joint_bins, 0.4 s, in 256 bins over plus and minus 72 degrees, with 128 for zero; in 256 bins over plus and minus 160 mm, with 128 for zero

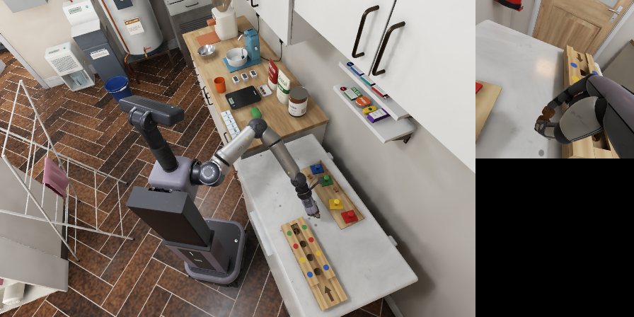R joints 113 33 -69 107 48 -10 73, 60 -633 95, 7 -42 -90, -98 -20 2, 12, tips 13 22 104, 12 55 105, 6 38 53, -8 35 47. Torso joints 819. Base. Camera -449 -487 1267, 54 20 -82, 18 -98 -12

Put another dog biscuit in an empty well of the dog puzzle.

191 148 88 146 64 172 131 0 128 128 128 128 128 128 128 128 128 128 128 128 128 128 128 128
